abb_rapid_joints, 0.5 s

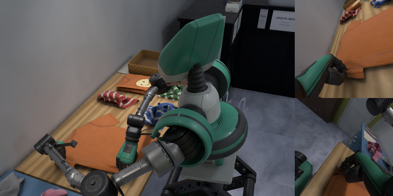R joints 73 24 -91 120 58 -55 9, 293 120 23, 0 0 -100, 4 100 0, 0, tips 15 51 119, 24 58 125, 4 56 124, -13 52 122, -28 54 109. L joints 71 44 -64 77 93 -61 -42, 600 176 41, 1 0 -100, -44 90 0, 0, tips 14 -47 121, 22 -58 126, 3 -56 125, -12 -51 122, -28 -52 109. Torso joints 209. Base. Camera -108 918 978, 31 -78 -55, -94 -35 -3
T_ROB_R: MoveAbsJ [73.2,24.5,-90.7,119.9,58.0,-55.0,8.7], vmax, fine, tool0;
T_ROB_R: g_MoveTo 0.0;
T_ROB_R: Set_thumb [15.4,50.7,119.3];
T_ROB_R: Set_index [24.0,58.0,125.4];
T_ROB_R: Set_middle [3.5,56.4,124.2];
T_ROB_R: Set_ring [-12.5,52.2,121.6];
T_ROB_R: Set_little [-28.0,54.3,109.3];
T_ROB_L: MoveAbsJ [70.5,44.1,-63.6,76.8,92.8,-60.6,-42.4], vmax, fine, tool0;
T_ROB_L: g_MoveTo 0.0;
T_ROB_L: Set_thumb [14.4,-47.2,120.7];
T_ROB_L: Set_index [21.7,-57.7,126.1];
T_ROB_L: Set_middle [2.9,-56.5,124.9];
T_ROB_L: Set_ring [-12.4,-50.8,121.9];
T_ROB_L: Set_little [-27.8,-52.5,109.3];
Set_torso [209.4];
Set_base [0.0,0.0,0.0];

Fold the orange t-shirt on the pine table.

T_ROB_R: MoveAbsJ [73.9,25.8,-89.9,121.7,59.0,-56.3,9.4], vmax, fine, tool0;
T_ROB_R: Set_thumb [19.6,70.0,108.1];
T_ROB_R: Set_index [20.0,38.9,117.3];
T_ROB_R: Set_middle [4.9,49.4,121.2];
T_ROB_R: Set_ring [-12.5,51.8,121.5];
T_ROB_R: Set_little [-27.0,54.8,109.3];
T_ROB_L: MoveAbsJ [74.0,40.3,-62.9,75.2,94.6,-66.9,-46.3], vmax, fine, tool0;
T_ROB_L: Set_thumb [19.3,-71.0,107.1];
T_ROB_L: Set_index [19.6,-36.5,116.4];
T_ROB_L: Set_middle [4.3,-46.2,120.4];
T_ROB_L: Set_ring [-12.4,-50.1,121.8];
T_ROB_L: Set_little [-27.7,-51.9,109.3];
Set_base [-0.1,0.0,0.0];
